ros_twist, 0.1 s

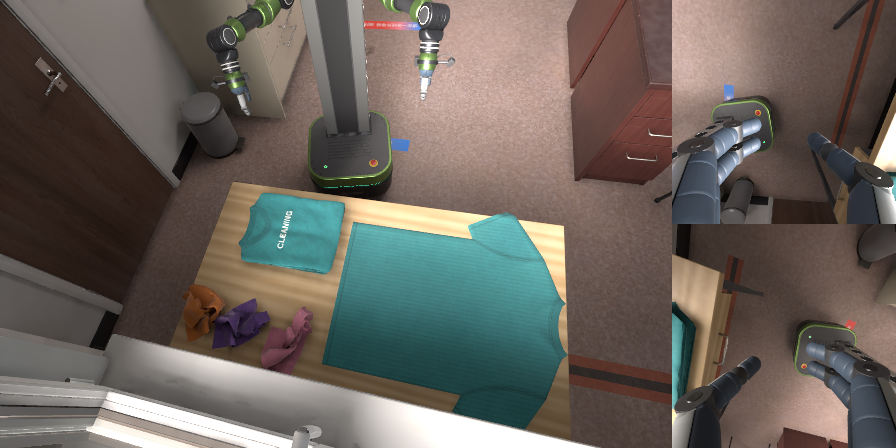R 379 -320 1004, 0 0 -100, -98 -21 0, 49, tips 0 -34 145, 12 32 147, -12 32 147. L 377 320 1003, 0 0 -100, 98 -21 0, 50, tips 0 34 145, 12 -33 147, -12 -33 147. Base. Camera 1393 122 2022, -44 -10 -89, 0 99 -11

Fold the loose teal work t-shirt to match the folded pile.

right_twist: {linear: {x: 0.000, y: 0.000, z: 0.000}, angular: {x: 0.00, y: 0.00, z: 0.00}}
right_gripper: {position: 0.050}
right_thumb: {thumb_x: 0.000, thumb_y: 0.000, thumb_z: 0.000}
right_index: {index_x: 0.000, index_y: 0.000, index_z: 0.000}
right_middle: {middle_x: 0.000, middle_y: 0.000, middle_z: 0.000}
left_twist: {linear: {x: 0.000, y: 0.000, z: 0.000}, angular: {x: 0.00, y: 0.00, z: 0.00}}
left_gripper: {position: 0.050}
left_thumb: {thumb_x: 0.000, thumb_y: 0.000, thumb_z: 0.000}
left_index: {index_x: 0.000, index_y: 0.000, index_z: 0.000}
left_middle: {middle_x: 0.000, middle_y: 0.000, middle_z: 0.000}
cmd_vel: {linear: {x: 0.217, y: 0.235}, angular: {z: -0.11}}
